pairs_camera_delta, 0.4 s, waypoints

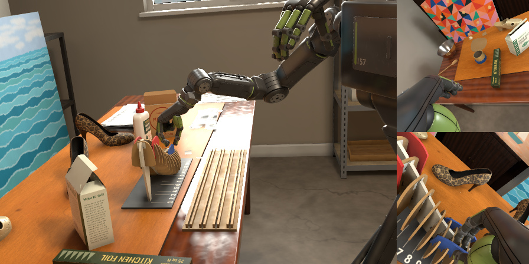R -90 32 1531, 6 95 31, -99 2 13, 12, tips 15 33 124, 24 60 125, 7 61 125, -10 39 64, -21 39 58. L 203 -160 896, 8 95 31, 92 -19 34, 96, tips 15 12 123, 21 -106 124, 4 -106 125, -13 -107 122, -28 -104 102. Base. Camera 625, -8 -95 -31

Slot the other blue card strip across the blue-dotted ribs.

R: position x=+8 y=+5 z=+8 rotation rx=-0.4 ry=+0.6 rz=-1.1 grip=-1 thumb thumb_x=+0 thumb_y=-1 thumb_z=+0 index index_x=+0 index_y=-1 index_z=+0 middle middle_x=+1 middle_y=+0 middle_z=+0 ring ring_x=+0 ring_y=+1 ring_z=+2 little little_x=+0 little_y=+0 little_z=+1 | L: position x=+1 y=-1 z=+1 | base forward=+0 left=+0 turn_left=+0.0
